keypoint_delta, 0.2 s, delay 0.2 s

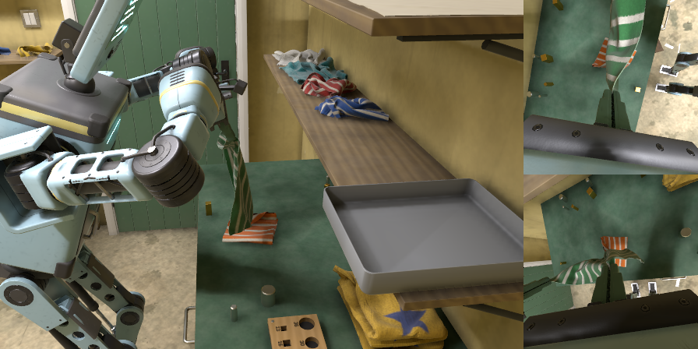R -80 415 995, 34 88 32, 15 28 -95, 2. L -122 483 1238, 29 91 -31, -96 26 -12, 2. Base. Camera 1600, 0 47 88, 100 0 0

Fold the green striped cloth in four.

R479510484498504491495501499 L500497487503500505495502502 B500500500
